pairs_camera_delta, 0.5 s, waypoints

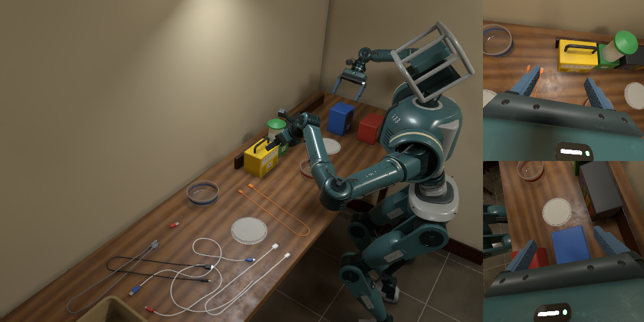R 498 -316 1973, -43 90 6, -74 -40 54, 110. L 139 -69 1601, -46 31 83, 74 -39 55, 86. Base. Camera 1087, 0 -81 -58

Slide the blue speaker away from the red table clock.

R: position x=+7 y=+0 z=+12 rotation rx=+0.4 ry=-0.6 rz=-0.4 | L: position x=-7 y=+9 z=-22 rotation rx=-0.5 ry=+1.5 rz=+0.5 | base forward=+0 left=+0 turn_left=+0.0
